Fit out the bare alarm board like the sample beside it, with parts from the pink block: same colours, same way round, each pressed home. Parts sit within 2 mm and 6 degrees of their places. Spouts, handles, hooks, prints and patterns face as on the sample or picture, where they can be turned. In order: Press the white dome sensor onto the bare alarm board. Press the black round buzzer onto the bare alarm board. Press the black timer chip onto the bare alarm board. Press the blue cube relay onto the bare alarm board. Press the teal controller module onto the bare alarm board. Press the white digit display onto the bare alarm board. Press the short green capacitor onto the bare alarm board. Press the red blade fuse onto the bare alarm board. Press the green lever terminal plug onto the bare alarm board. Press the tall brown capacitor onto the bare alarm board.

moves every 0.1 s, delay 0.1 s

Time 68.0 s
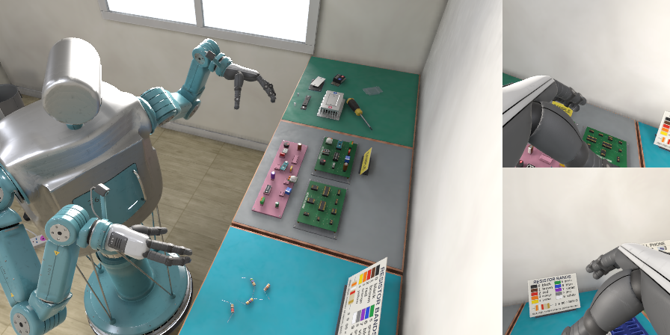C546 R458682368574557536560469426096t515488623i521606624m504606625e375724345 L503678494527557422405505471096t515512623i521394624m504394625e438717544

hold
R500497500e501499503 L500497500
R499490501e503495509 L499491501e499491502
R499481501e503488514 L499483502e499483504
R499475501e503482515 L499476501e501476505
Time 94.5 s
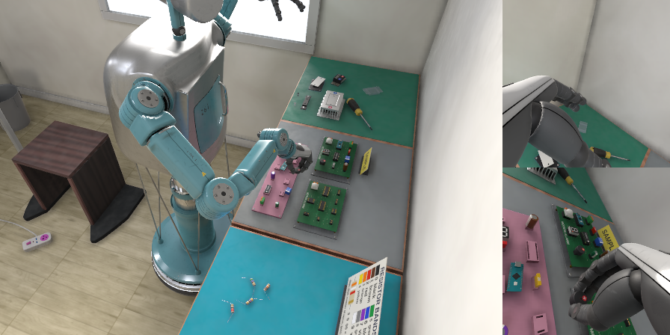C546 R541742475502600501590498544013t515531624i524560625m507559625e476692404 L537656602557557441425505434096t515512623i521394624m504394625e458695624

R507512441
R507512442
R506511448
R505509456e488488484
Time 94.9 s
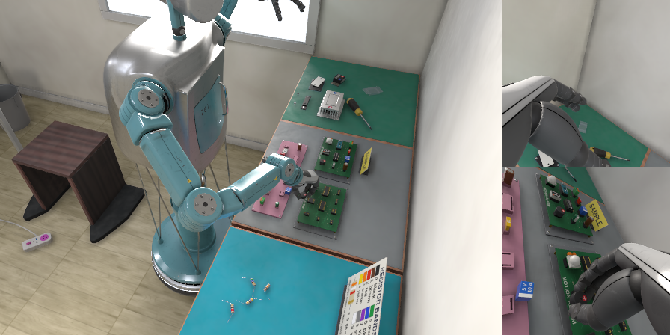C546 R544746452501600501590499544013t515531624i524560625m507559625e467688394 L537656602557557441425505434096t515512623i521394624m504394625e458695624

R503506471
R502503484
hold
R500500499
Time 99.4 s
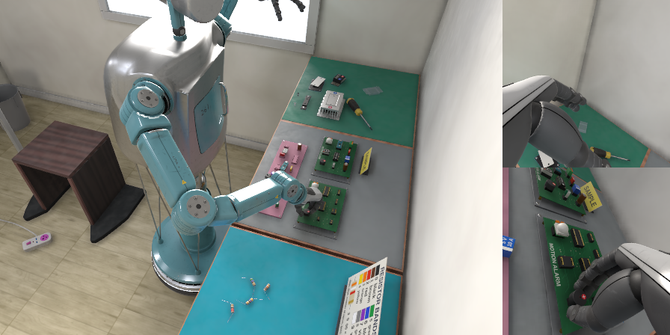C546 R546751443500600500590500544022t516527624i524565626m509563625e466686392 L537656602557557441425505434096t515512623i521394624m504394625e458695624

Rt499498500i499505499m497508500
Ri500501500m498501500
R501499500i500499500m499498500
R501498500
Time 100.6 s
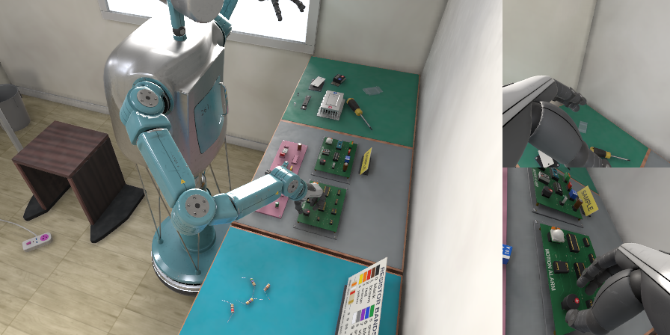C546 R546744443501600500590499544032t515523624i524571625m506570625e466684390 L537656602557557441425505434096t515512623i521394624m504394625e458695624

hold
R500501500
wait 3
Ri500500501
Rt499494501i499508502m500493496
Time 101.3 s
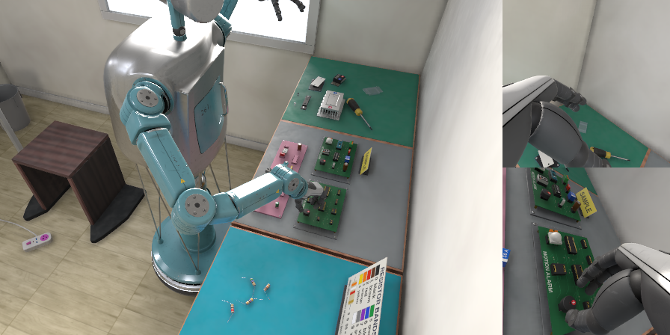C546 R546744443500600500590499544032t515523624i524571625m506570625e466684391 L537656602557557441426505434096t515512623i521394624m504394625e458695624

Rt499482502i496520502m499482483
Rt500472501i494527500m499475464
Rt500472498i493525497m500482457
Ri495515496m501494473
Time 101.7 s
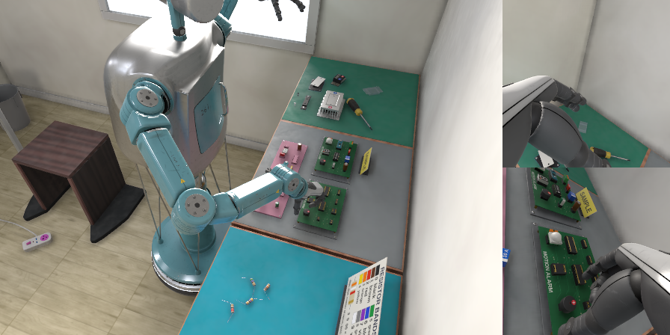C546 R546744443500600500590499544056t515501626i519596627m505547597e466684391 L537656602557557441425505434096t515512623i521394624m504394625e458695624

Rt500492498m501498489
Rm501500495
hold
R499500501t501505501i500495501
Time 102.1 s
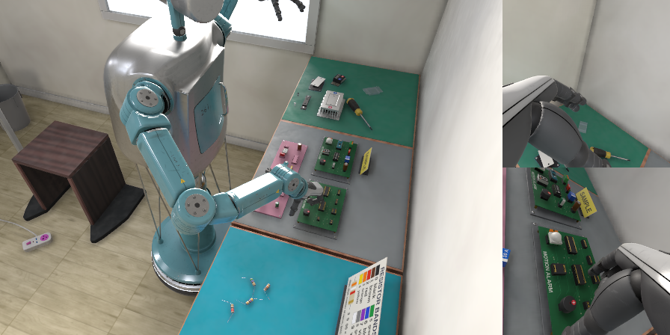C546 R546744443500600500590499544070t515489623i515603625m506544576e466684391 L537656602557557441425505434096t515512623i521394624m504394625e458695624

R497500502500502500500t501510501i500489501
R492500507500506500500t500514500i500489500
R482499516500512500500t500512497i500493498
R473499525500519500500t500511491i500493490
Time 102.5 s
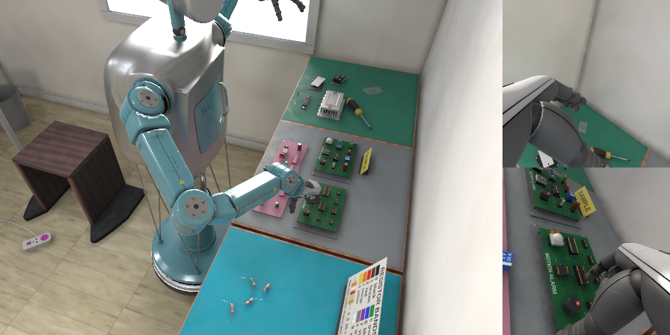C546 R542744446500600500593500536049t515503624i515590625m507544574e464686391 L537656602557557441425505434096t515512623i521394624m504394625e458695624

R465499532500525499500t500512484i500489483
R461501536500529499500t501509486i501490485
R460505537500531499500t501511490i501490491e500534528
R463509536500530499500t501511496i501490497
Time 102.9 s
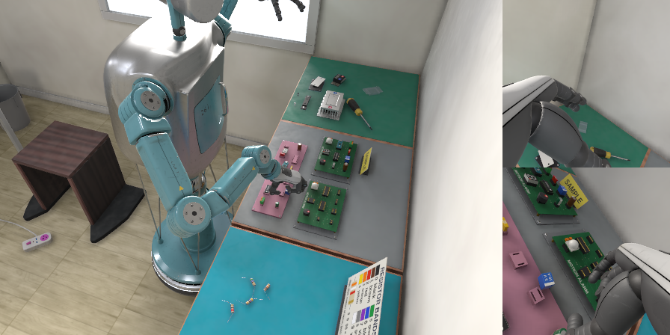C546 R526745460501600500600499498028t517517608i516576608m507544574e461698398 L537656602557557441426505434096t515512623i521394624m504394625e458695624

R467513531500526500500t500505499i500499499
R473514524500520500500t500506498i501494497m500500498
R483510515500512500500t500499500i501497500m499500500
R492505507500506500500t500500501
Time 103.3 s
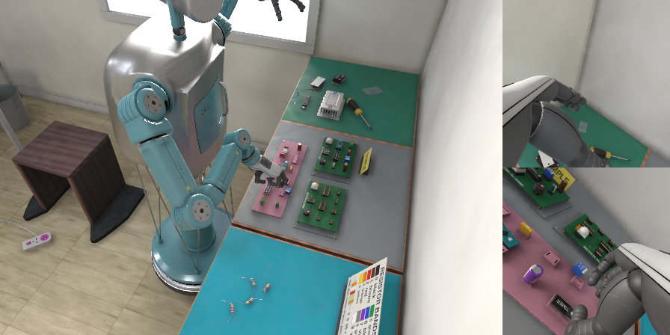C546 R515749470502600500595498469017t517525606i517569606m506544573e460710411 L537656603557557441426505434096t515512623i521394624m504394625e458695624

Rt500501501i499501502m500500501
R500501501t501508498i501493498m500500498
Rt500500499i500499500m501500500
Rt500499500m500500501
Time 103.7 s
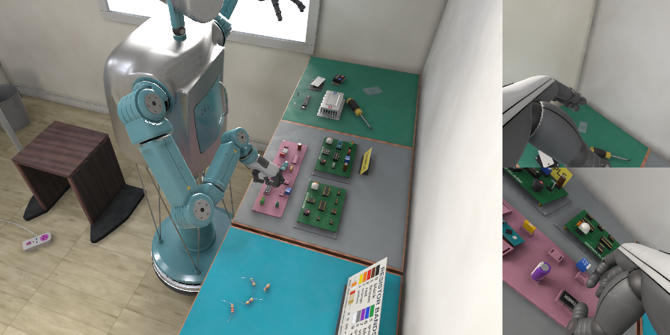C546 R514750471502600500594498467012t517528605i518565607m506544573e460711412 L537656602557557441425505434096t515512623i521394624m504394625e458695624

Rt500498501
R500502500499500500500
R501504499
R501506500
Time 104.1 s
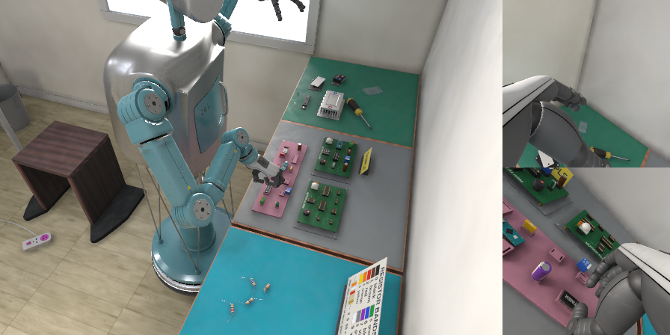C546 R515750471502600499594498467015t517526606i517568607m506544575e460711412 L537656602557557441425505434096t515512623i521394624m504394625e458695624

R501506499
R500506500
R500505500
R500505500
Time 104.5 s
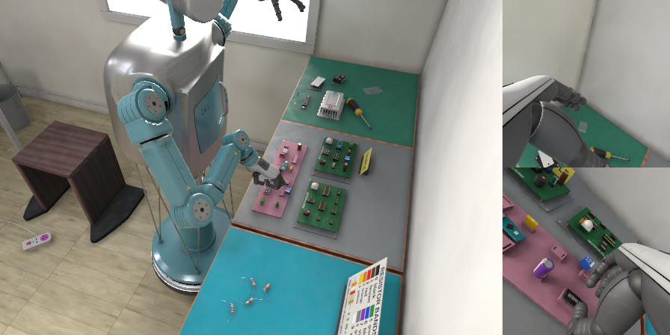C546 R515753471502600499594498467015t517526606i517568608m506544575e460711413 L537656602557557441426505434096t515512623i521394624m504394625e458695624

R500506500
R500506500
R500505500e501499499
R500505500500499499500e501499498
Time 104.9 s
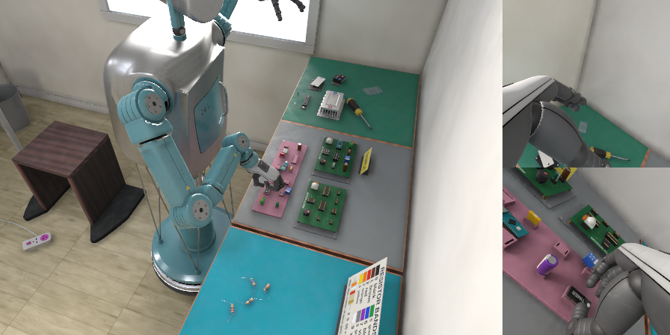C546 R515755471502600499594498467015t517526606i517568608m506544575e459712413 L537656602557557441426505434096t515512623i521394624m504394625e458695624

R500505500
R500504500
hold
hold
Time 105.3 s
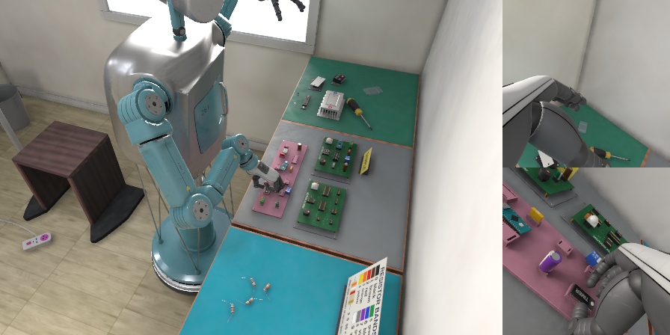C546 R515757471503600499595497468015t517526606i517568608m506544575e459711412 L537656602557557441426505434096t515512623i521394624m504394625e458695624

hold
Rt500504500i500496500
Rt500505500i500495500
hold
Ri501495500
Ri501495500
